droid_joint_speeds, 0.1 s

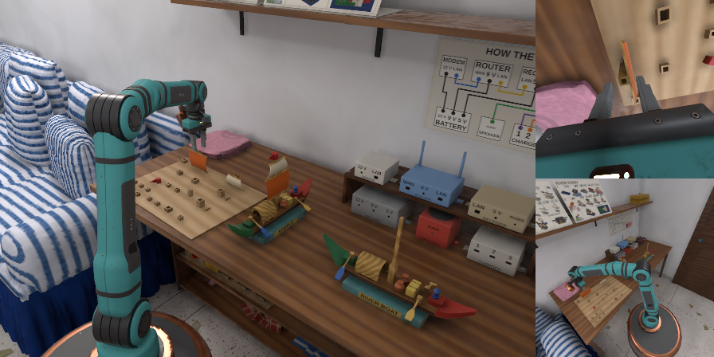R joints -31 10 95 0 75 -59, 654 355 893, 0 0 -100, -100 0 0, 36. Base. Camera -299 -938 1609, 63 61 -48, 69 -73 -1

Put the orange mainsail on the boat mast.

[0.00, 0.02, 0.07, 0.00, -0.09, 0.00, 0.67, 0.000, 0.000, 0.00]
